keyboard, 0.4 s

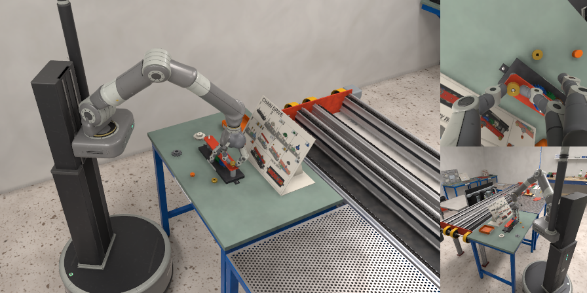R 58 1251 1549, 0 100 0, -88 0 48, 22, tips 0 -24 175, 30 95 176, 0 21 177, -30 95 176. Base. Camera 1352, 0 60 80, 100 0 0

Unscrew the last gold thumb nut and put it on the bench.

> a10 r37 s2 e1 x15
